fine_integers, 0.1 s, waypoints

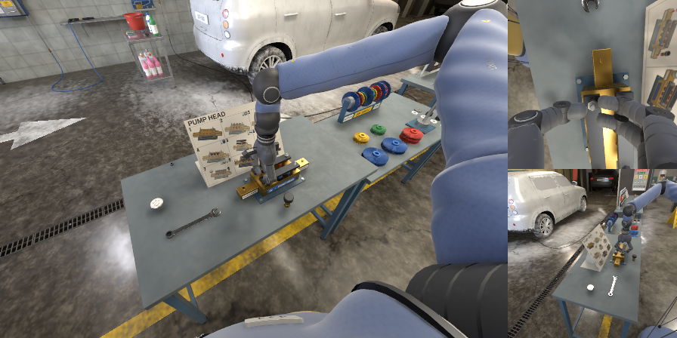R 622 -196 115, 0 1 -100, 99 13 0, 15, tips 0 -19 159, 15 18 160, -15 18 161. Base. Head -15 46. Camera 134 -27 695, 67 -18 -72, -26 -97 0
62198,-19613,11459,-20704,-23573,-74,1454,0,-1946,15872,1517,1752,16048,-1517,1763,16050,0,0,0,-2608,8055

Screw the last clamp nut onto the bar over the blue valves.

62325,-19054,11920,-20030,-24141,-47,1542,0,-1963,15867,1517,1684,16046,-1517,1814,16047,-1,1,4,-2669,7937
